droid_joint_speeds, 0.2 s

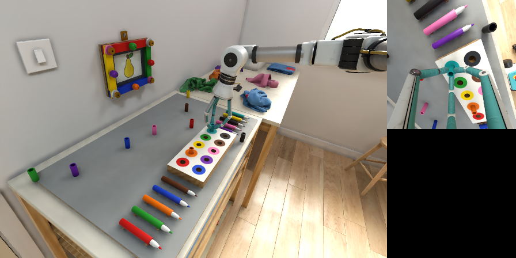R joints 48 80 -59 82 -95 71 58, 491 -534 72, 12 2 -99, -55 83 -5, 13, tips 0 -14 198, 11 7 198, -11 6 198. Torso joints 369. Base. Camera 240 153 529, 37 -75 -56, -86 -50 9

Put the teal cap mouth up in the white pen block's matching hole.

[-0.03, -0.02, -0.01, -0.02, -0.01, -0.04, 0.00, 1.00, 0.000, 0.000, 0.000, 0.000, 0.000, 0.000, 0.000, 0.000, 0.000, 0.000, 0.000, 0.000, 0.00]
